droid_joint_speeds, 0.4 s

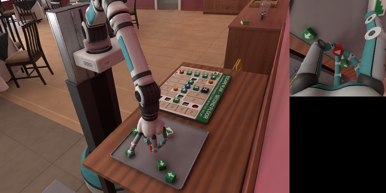R joints 24 49 93 0 38 -19, 584 -238 70, 0 0 -100, 100 -9 0, 27, tips 0 -20 146, 96 -31 141, 14 18 146, -13 18 146, -96 -31 142. Torso joints 746. Base. Camera 956 -676 689, -55 63 -55, 78 61 -9

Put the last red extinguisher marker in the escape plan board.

[-0.41, -0.16, 0.32, 0.02, -0.15, 0.11, 0.92, 0.000, 0.000, 0.000, -0.010, 0.005, 0.006, -0.002, -0.001, 0.000, 0.000, 0.000, 0.000, 0.010, 0.003, 0.004, 0.000, 0.000, 0.000, 0.000]
